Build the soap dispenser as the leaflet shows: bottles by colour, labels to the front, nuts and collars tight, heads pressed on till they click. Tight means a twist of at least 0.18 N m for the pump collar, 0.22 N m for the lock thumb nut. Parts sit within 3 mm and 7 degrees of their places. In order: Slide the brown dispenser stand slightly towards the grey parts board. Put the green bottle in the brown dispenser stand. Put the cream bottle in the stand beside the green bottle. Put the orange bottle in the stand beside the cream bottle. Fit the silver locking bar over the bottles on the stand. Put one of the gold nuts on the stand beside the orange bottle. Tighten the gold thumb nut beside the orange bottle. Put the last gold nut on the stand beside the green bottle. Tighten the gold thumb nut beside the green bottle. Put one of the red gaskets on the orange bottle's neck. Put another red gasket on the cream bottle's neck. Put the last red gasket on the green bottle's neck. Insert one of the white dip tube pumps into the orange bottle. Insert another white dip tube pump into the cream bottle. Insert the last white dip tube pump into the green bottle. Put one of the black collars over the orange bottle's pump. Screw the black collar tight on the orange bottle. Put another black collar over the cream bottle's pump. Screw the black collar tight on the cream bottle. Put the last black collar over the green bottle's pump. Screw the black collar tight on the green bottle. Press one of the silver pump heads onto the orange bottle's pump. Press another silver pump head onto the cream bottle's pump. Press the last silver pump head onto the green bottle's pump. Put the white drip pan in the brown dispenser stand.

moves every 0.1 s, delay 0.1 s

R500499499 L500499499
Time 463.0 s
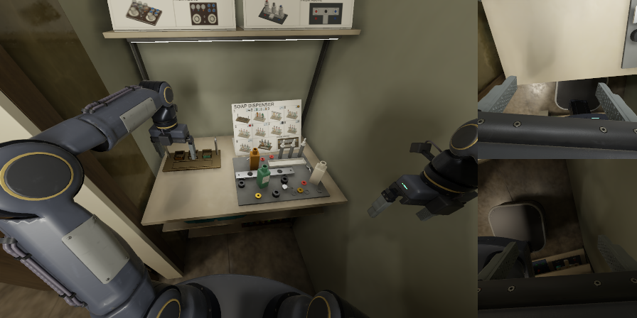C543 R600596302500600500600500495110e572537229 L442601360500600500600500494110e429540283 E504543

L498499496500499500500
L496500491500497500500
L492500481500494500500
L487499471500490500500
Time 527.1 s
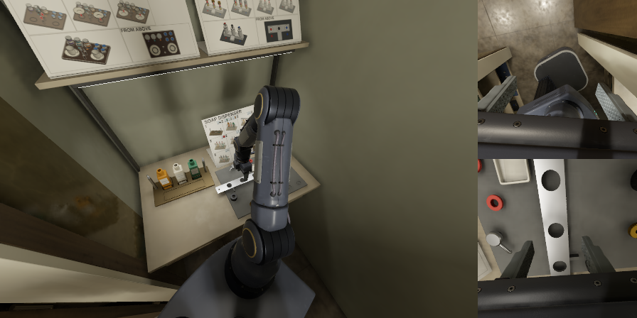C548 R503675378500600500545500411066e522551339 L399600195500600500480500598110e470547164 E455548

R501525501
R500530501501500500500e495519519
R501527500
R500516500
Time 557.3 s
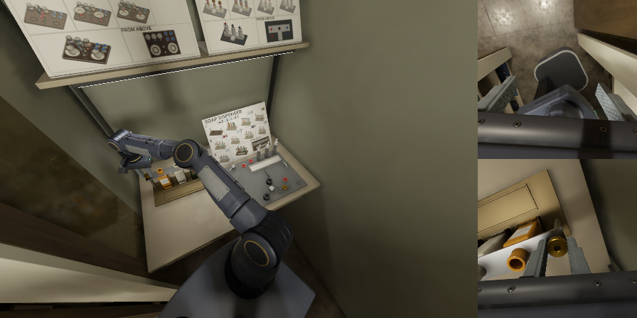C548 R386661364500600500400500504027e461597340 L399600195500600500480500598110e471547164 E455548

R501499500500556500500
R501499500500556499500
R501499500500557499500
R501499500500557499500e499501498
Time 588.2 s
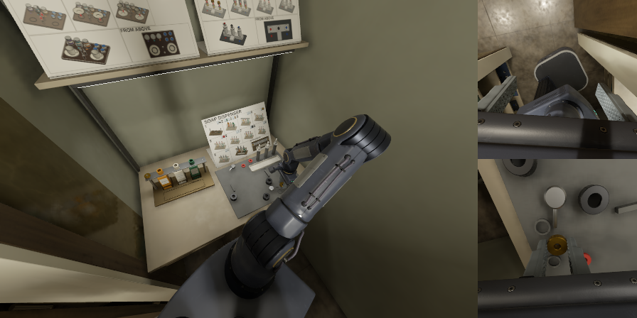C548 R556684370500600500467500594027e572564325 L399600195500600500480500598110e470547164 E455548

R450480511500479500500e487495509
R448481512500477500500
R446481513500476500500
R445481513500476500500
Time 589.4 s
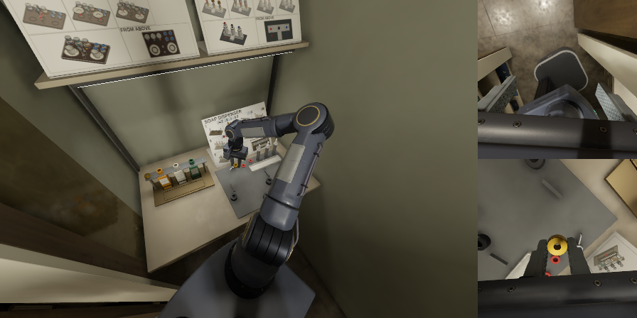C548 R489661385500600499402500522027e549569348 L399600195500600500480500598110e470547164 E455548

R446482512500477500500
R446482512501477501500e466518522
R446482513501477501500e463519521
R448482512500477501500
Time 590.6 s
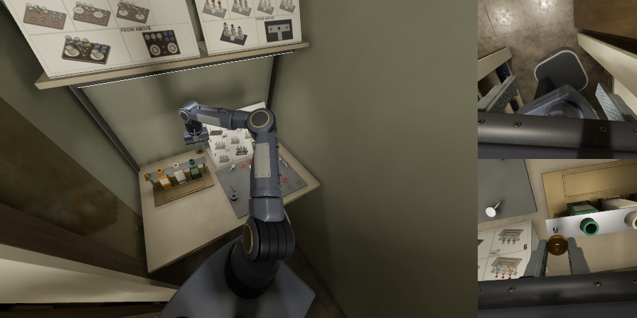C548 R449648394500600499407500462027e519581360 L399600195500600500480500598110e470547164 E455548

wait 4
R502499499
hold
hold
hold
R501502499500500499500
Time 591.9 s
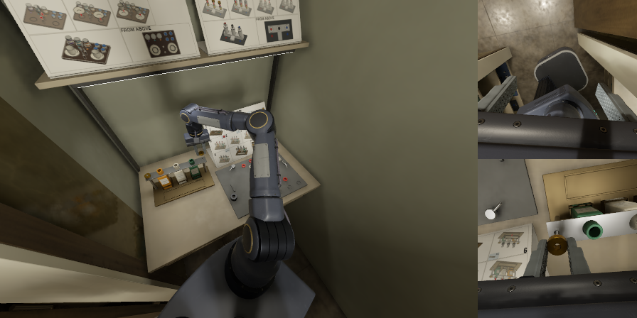C548 R449652394501600497407500463027e518583361 L399600195500600500480500598110e470547164 E455548

R501514499
R501510499500500500500
R501507499e500508503
R500506500
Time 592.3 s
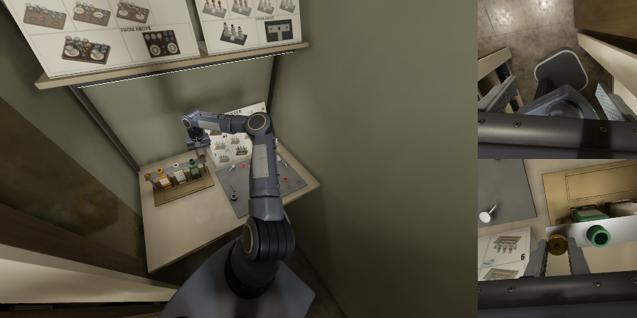C548 R449658394502600496407501462027e517586362 L399600195500600500480500598110e470547164 E455548

R501505499
R501505499
R501504499
hold
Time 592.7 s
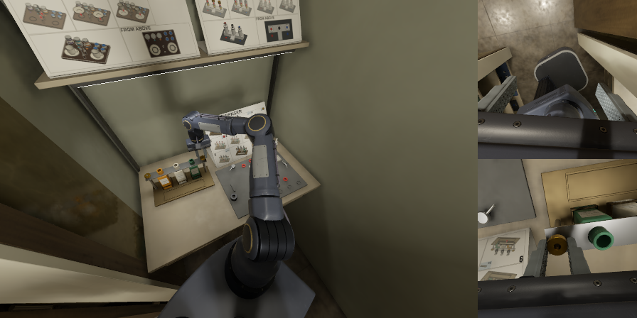C548 R449660394502600497407500462027e518588363 L399600195500600500480500598110e470547164 E455548

hold
hold
R501501499502518500500
R500500500504536501500
R501500500504552500500
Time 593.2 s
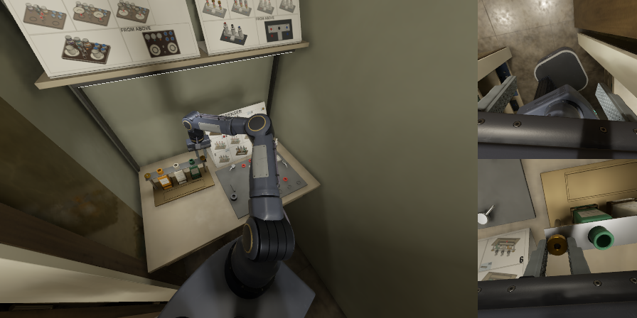C548 R449660394501600497405501469027e518587363 L399600195500600500480500598110e470547164 E455548

R501500500502558500500e498491497
R501500499501562500500
R501500499500563499500
R501500499500564499500e494491496
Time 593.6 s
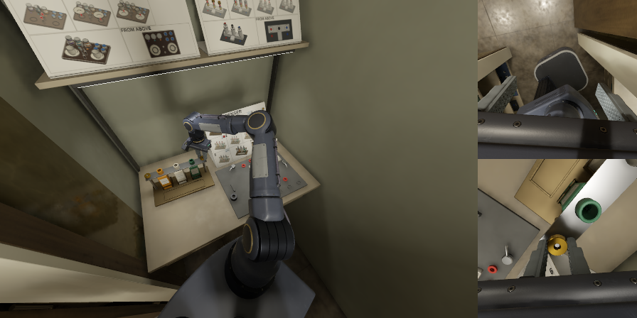C548 R449660394500600500411500546027e518583361 L399600195500600500480500598110e470547164 E455548

R501500499500564499500
R501500499500564499500
R501500499500564499500e494490495
R501500499500563500500
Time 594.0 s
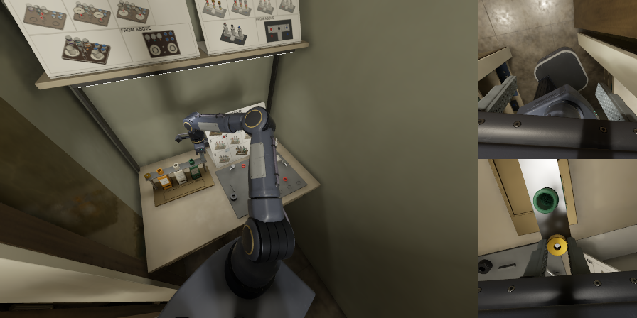C548 R449661394500600500480500598027e515578359 L399600195500600500480500598110e470547164 E455548

R500500498500563500500
R500500498500564499500e492491494
R500500498500563499500
R500500499500563500500
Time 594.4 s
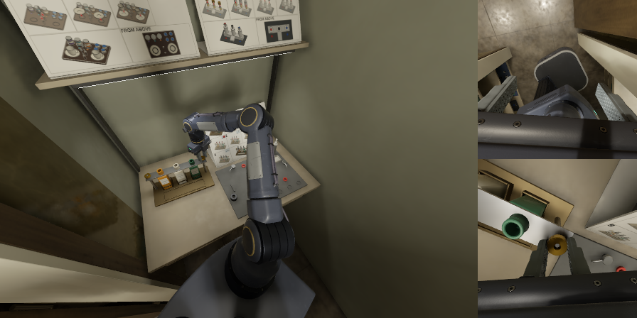C548 R449661394500600500564500577027e513574357 L399600195500600500480500598110e470547164 E455548

R500500499500564500500e491492494
R500500499500564499500
R500500499500564500500
R499500499500563500500e491492494
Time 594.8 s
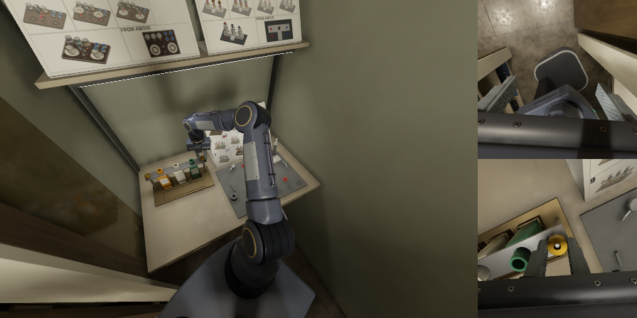C548 R449660394500600500599500487027e508569353 L399600195500600500480500598110e470547164 E455548

R499500499500563499500
R500500500500563499500
R500500500500563500500e489494494
R500500500500562500500
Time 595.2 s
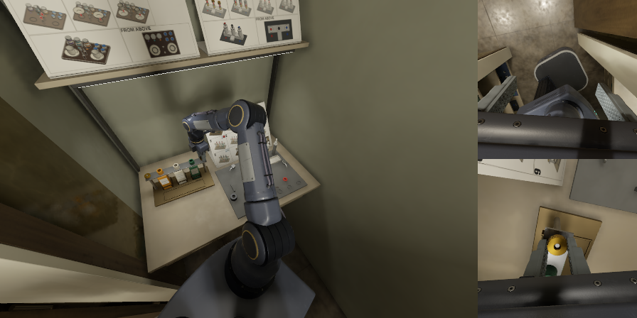C548 R449661394500600500561500421027e504567351 L399600195500600500480500598110e470547164 E455548

R500500500500562500500
R500500500500556500500e490496494
R500500500500546499514
R500500500500527499511
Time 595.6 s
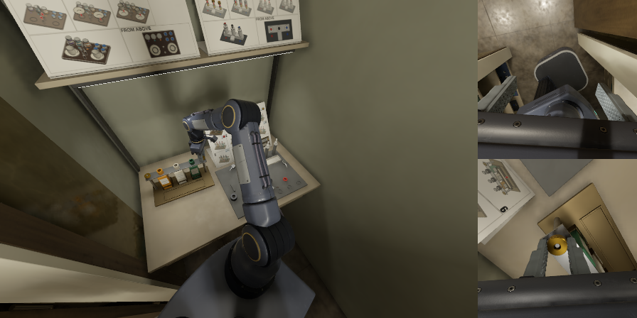C548 R449661394500600500481500402027e501565348 L399600195500600500480500598110e470547164 E455548

R500500500500511500500
hold
hold
hold
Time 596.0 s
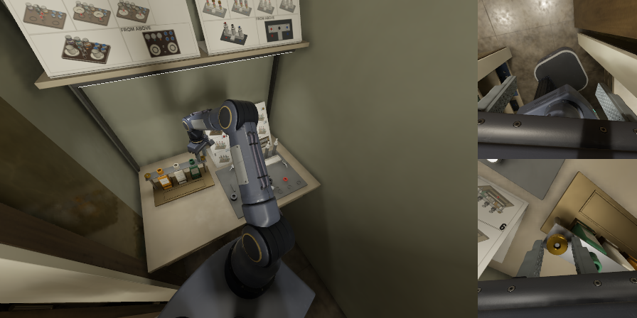C548 R449661394500600500458500409038e499565347 L399600195500600500480500598110e470547164 E455548

hold
hold
R501499499500483500500
R501499499500465500500
R501499499500450500500e511505507
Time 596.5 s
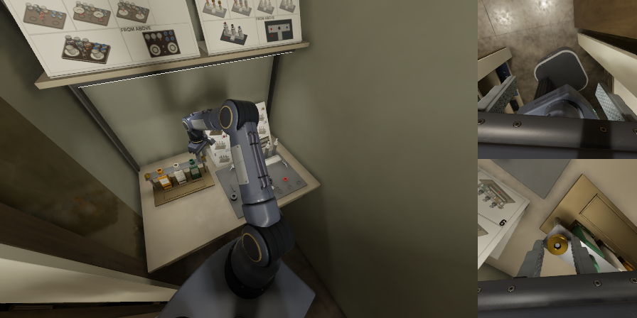C548 R449661394500600500471500404038e499565348 L399600195500600500480500598110e470547164 E455548

R501499499500442500500
R501499499500439501500
R501499499500439501500
R501499499500439500500e511508508
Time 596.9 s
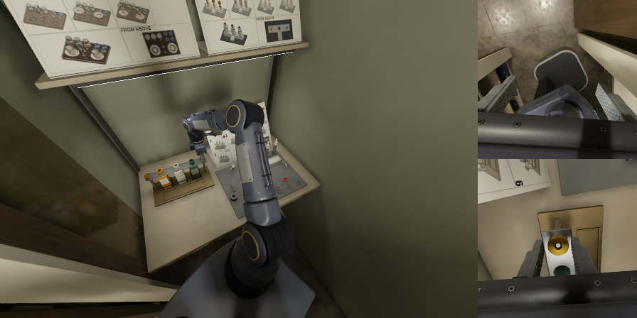C548 R449661394500600500550500413038e504567350 L399600195500600500480500598110e470547164 E455548

R501499499500438500500
R501499499500438500500
R501499499500437500500
R500500499500438500500e509510507
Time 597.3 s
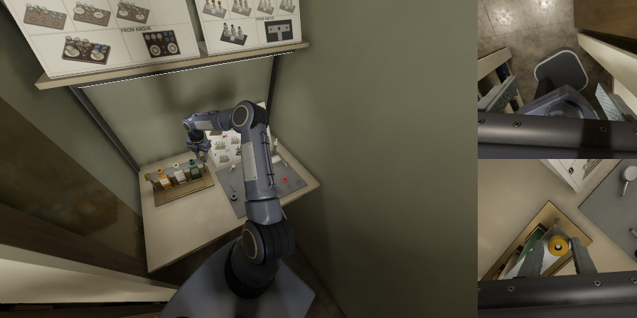C548 R449661394500600500600500494038e508571354 L399600195500600500480500598110e470547164 E455548

R500499499499439500500
R501499500499438500500
R501499499500439500500
R501500499500438501500e509510506
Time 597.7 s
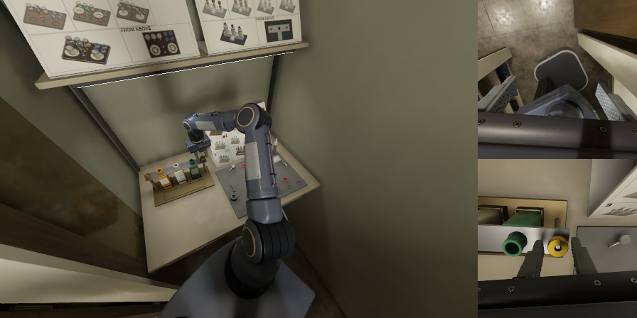C548 R449661394500600500576500565038e511574356 L399600195500600500480500598110e470547164 E455548

R501499499500439501500
R501499499500438500500
R500499499500439500500e506511506
R501499499500437500500
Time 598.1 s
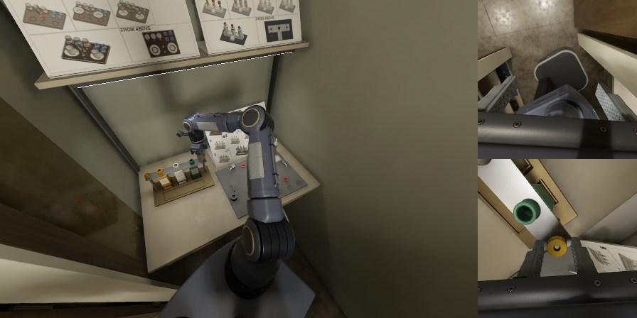C548 R449661394500600500500500600038e514577358 L399600195500600500480500598110e470547164 E455548

R501499500500439500500
R501499499500437500500
R501500499500439501500e506511505
R501499499500438501500
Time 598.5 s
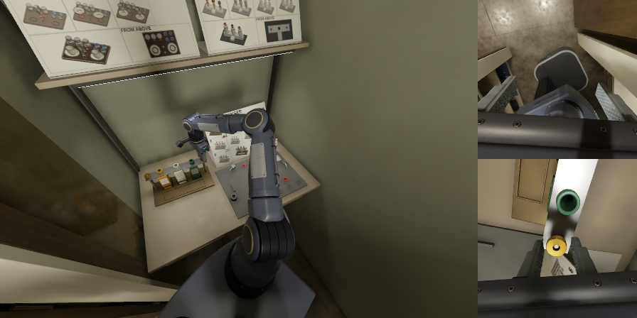C548 R449661394501600500423500564038e516581360 L399600195500600500480500598110e470547164 E455548

R501499499500440500500
R500499499500445500500e505509503
R500499499500455500463
R501499499500474500500
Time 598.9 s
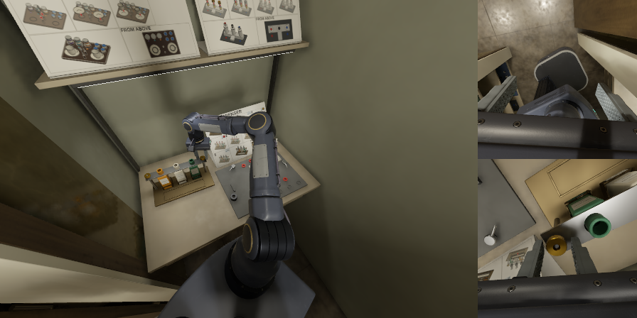C548 R449661394501600500402501483038e519586362 L399600195500600500480500598110e470547164 E455548

R501499499500489500500
hold
hold
hold
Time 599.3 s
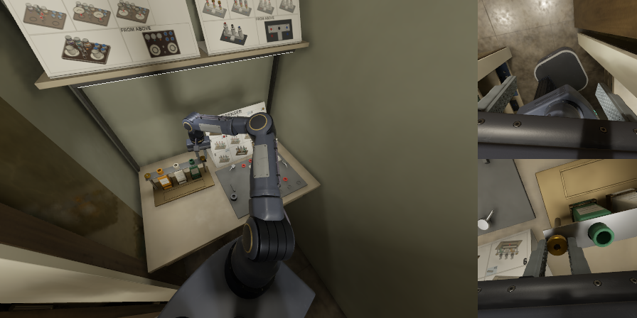C548 R449661394501600500404501473027e519586362 L399600195500600500480500598110e470547164 E455548

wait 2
R500499499500517500500
R500499499500535500500
R500499499501549500500e498494498
R500499499501555500500
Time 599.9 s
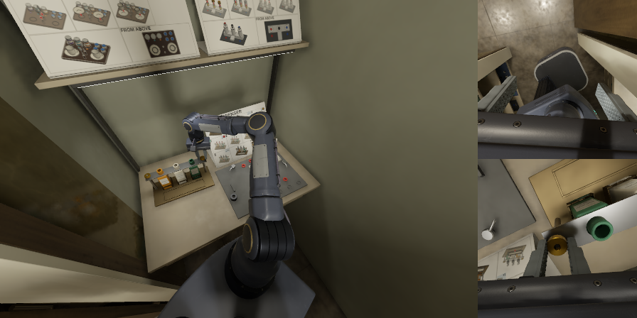C548 R449661394501600500400501504027e518584362 L399600195500600500480500598110e470547164 E455548

R500499499500559500500
R500499499500561500500
R500499499500560500500e495492496
R500499499500561500500
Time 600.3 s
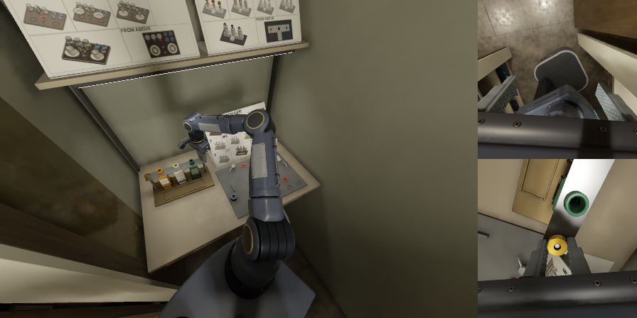C548 R449661394500600500428500569027e516581360 L399600195500600500480500598110e470547164 E455548

R500499499500562500500
R500499499500562499500e493491496
R500499499500560499500
R500499499500561500500
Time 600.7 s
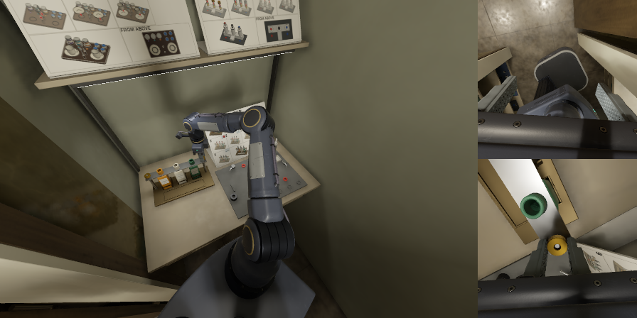C548 R449661394500600500506500600027e514578358 L399600195500600500480500598110e470547164 E455548

R500499500501561500500e494492495
R500500500500560500500
R500499500500562500500
R500499500501561500500
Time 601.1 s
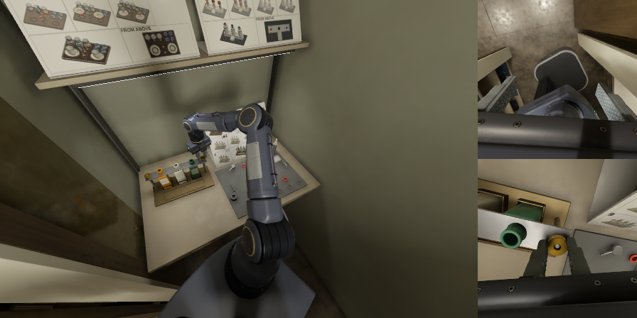C548 R449661394500600500579500562027e512574357 L399600195500600500480500598110e470547164 E455548

R500500500501561500500
R500500500500560500500e492493495
R500500500500562500500
R500500500500561500500
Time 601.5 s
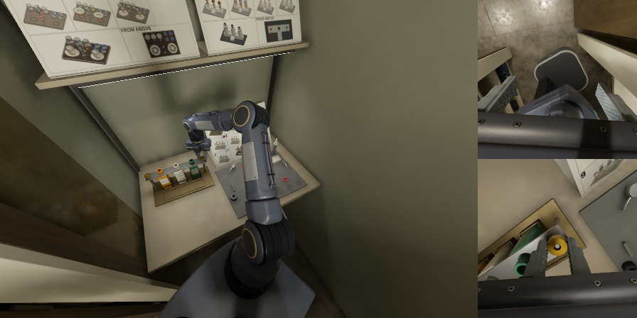C548 R449661394500600500598500481027e508570354 L399600195500600500480500598110e470547164 E455548

R500500500501560499500e491494494
R500500500500561499500
R500500500500561500500
R500500500500560500500
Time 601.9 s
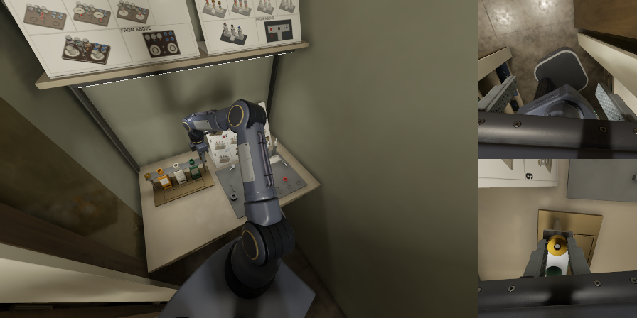C548 R449661394500600500540500409027e504567350 L399600195500600500480500598110e470547164 E455548

R500500500501554499500
R501500500501544499514
R501499500500527500510e497498498
hold
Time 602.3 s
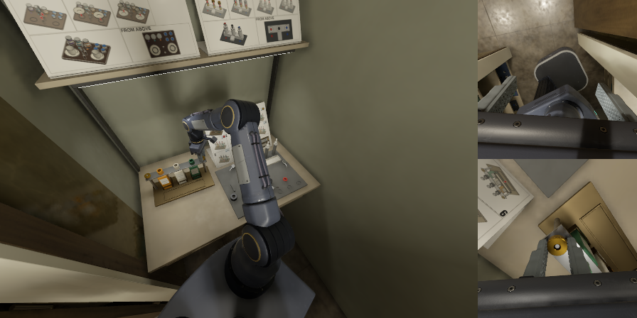C548 R449661394501600500477500403027e500565348 L399600195500600500480500598110e470547164 E455548

hold
hold
hold
hold
hold
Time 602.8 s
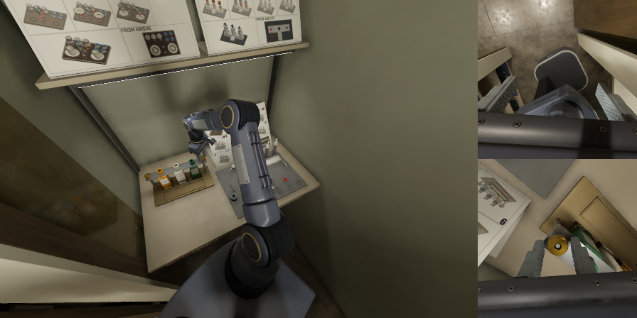C548 R449661394500600500468500405037e500565348 L399600195500600500480500598110e470547164 E455548

R500500499500484500500
R500500499500466500500
R501499499500451500500
R501499499500443501500e513506507
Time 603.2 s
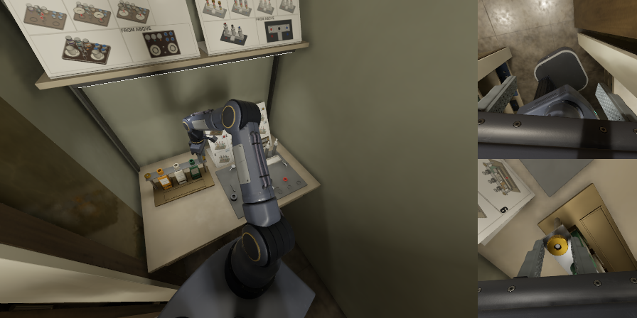C548 R449661394500600500499500400037e501566349 L399600195500600500480500598110e471547164 E455548

R501499499500441501500
R501499499500441500500
R500499499500439500500e510508507
R500499499500440500500
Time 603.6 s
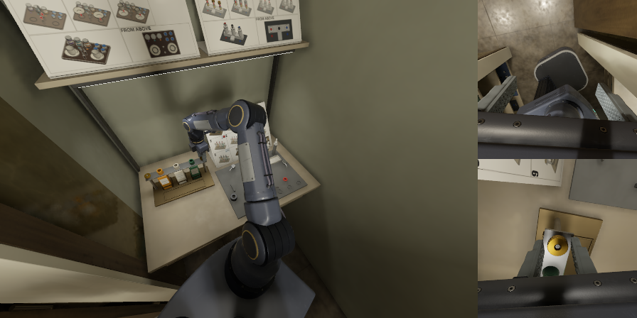C548 R449661394500600500580500440037e506569352 L399600195500600500480500598110e470547164 E455548

R501499499500439500500
R501499499500439500500
R501500499499439500500e510511508
R501500499499439500500
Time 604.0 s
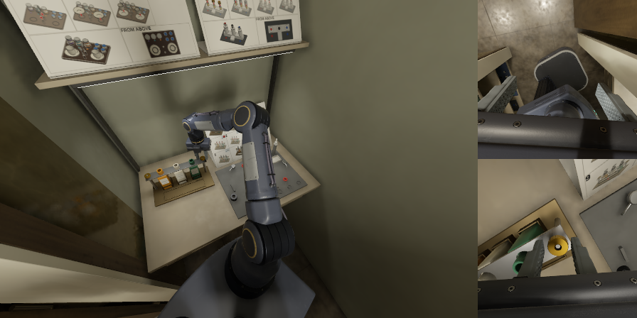C548 R449661394500600500599500511037e509571354 L399600195500600500480500598110e470547164 E455548

R501499500500441501500
R500499499500439501500
R501499499500439500500e508511506
R501499499500439500500
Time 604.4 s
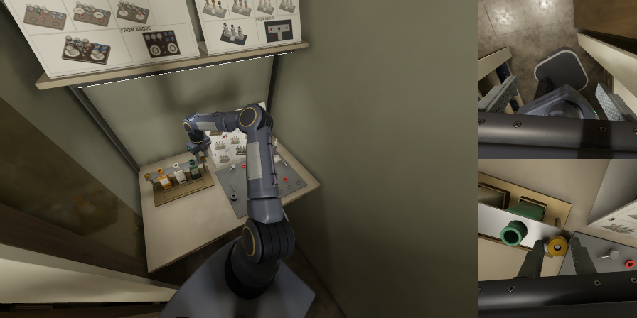C548 R449661394500600500547500588037e513576358 L399600195500600500480500598110e470547164 E455548

R501499499500440500500
R500499499500439500500
R500500499500439500500e506511505
R501499499500440501500
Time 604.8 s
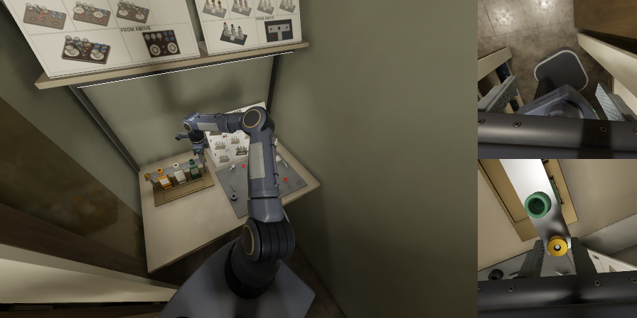C548 R449661394501600500464500593037e515580360 L399600195500600500480500598110e470547164 E455548

R501499499500440501500
R500499499500439500500
R500500499500440500500e504511505
R501499500500442500500
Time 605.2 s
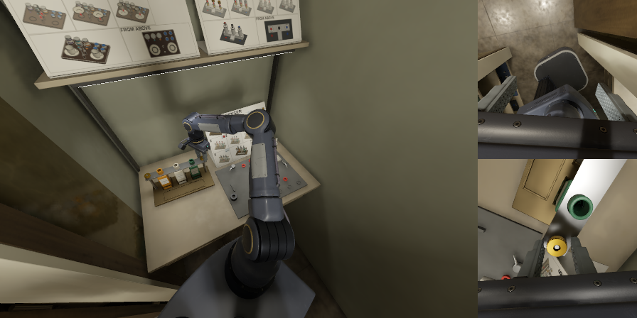C548 R449661394501600500406501535037e517583361 L399600195500600500480500598110e470547164 E455548

R501499500500447501500
R501499499500456500463
R501499499500473500500
hold
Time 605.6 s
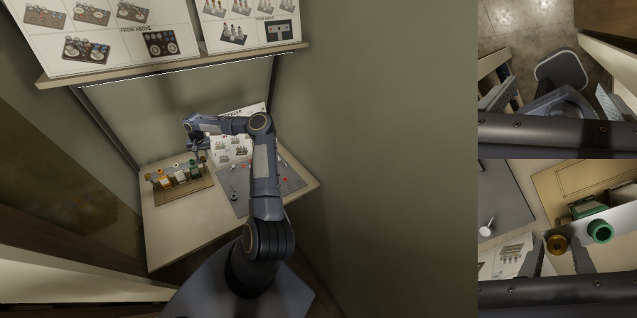C548 R449661394501600500403501474037e518586362 L399600195500600500480500598110e470547164 E455548

hold
hold
hold
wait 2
R500500499500517500500e501501500
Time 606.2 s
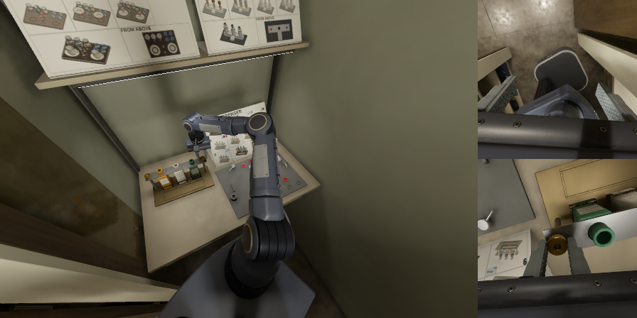C548 R449661394501600500404501473027e518586362 L399600195500600500480500598110e470547164 E455548

R500500499500534500500
R500500499500549500500
R500500499501555500500e497492497
R500500499501560500500
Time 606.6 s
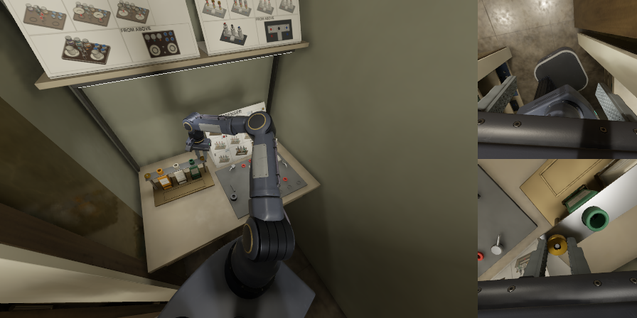C548 R449661394500600500403500523027e518585362 L399600195500600500480500598110e470547164 E455548

R500500499500561500500
R500500499500562500500
R500500499500560500500e495492496
R500500499500561500500
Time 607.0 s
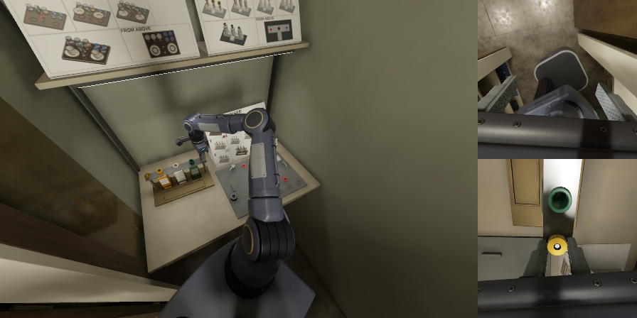C548 R449661394500600500463500593027e516580360 L399600195500600500480500598110e470547164 E455548

R499500499500561500500
R499500499500560500500e493492496
R499500499500560500500
R499500500500560500500
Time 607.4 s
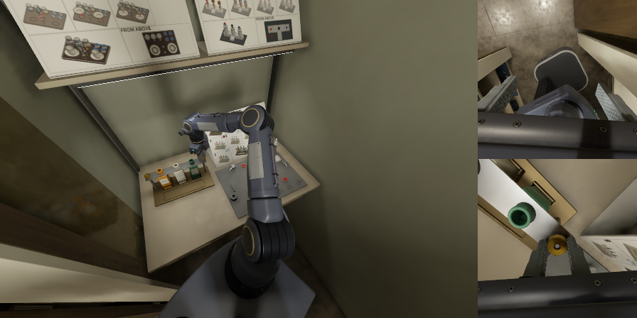C548 R449661394500600500537500593027e514577358 L399600195500600500480500598110e470547164 E455548

R499500500500560500500e493493496
R500500500500561500500
R500500500500561500500
R500500500500562500500
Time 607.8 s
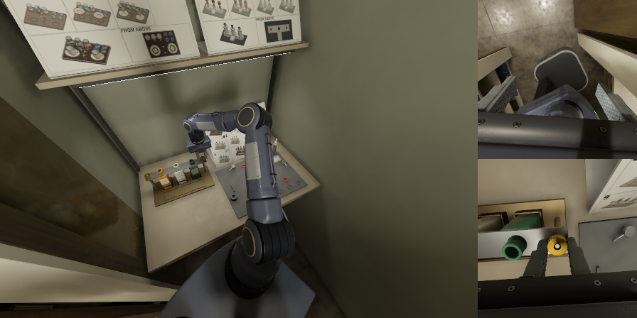C548 R449661394500600500595500533027e511574356 L399600195500600500480500598110e470547164 E455548

R500500500501560500500e492493495
R500500500501560499500
R500500500500560499500
R500500500500560500500
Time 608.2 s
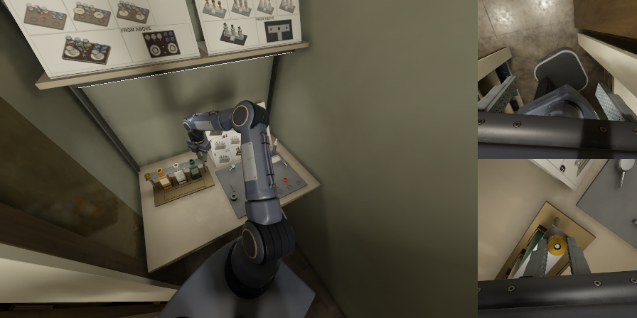C548 R449661394500600500587500450027e508570353 L399600195500600500480500598110e470547164 E455548

R500500500500560500500e491494494
R501500500500561499500
R501500500501560499500
R501500500501553499500
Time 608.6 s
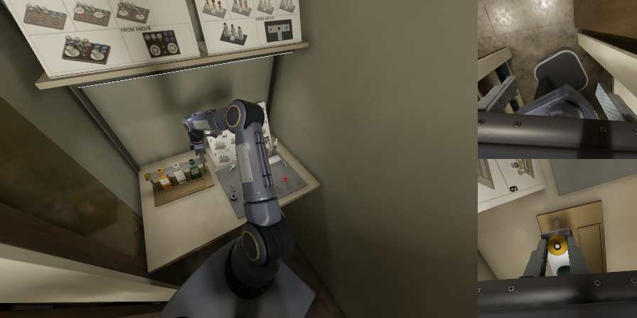C548 R449661394500600500519500402027e504567351 L399600195500600500480500598110e470547164 E455548

R501500500500543500515e494497496
R501500500500527500510
hold
R500500499501502500500
